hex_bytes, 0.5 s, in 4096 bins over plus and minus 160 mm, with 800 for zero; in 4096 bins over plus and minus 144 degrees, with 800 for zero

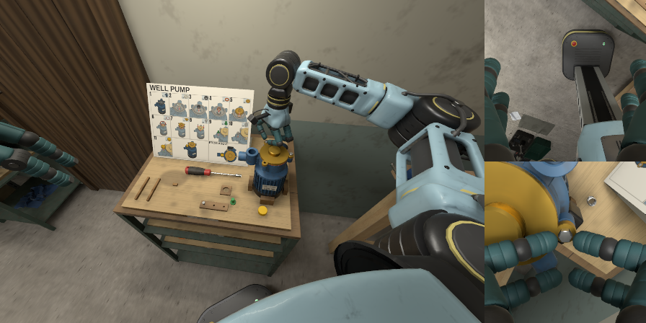R 95 385 424, 0 100 0, -52 0 86, 11, tips 19 -13 109, 19 14 109, -19 10 108, -19 -11 108. L -305 187 123, 0 100 0, 91 0 41, 112, tips 19 66 131, 19 -66 131, -19 -66 131, -19 66 131. Base. Head -24 49. Camera 1392, 0 75 66, 100 0 0

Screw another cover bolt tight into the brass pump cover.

86C8D28038017FE4D8E398008008008007F28008008008008007FE80C800800800800800800000800800800800800800800800800800800800800800800800800
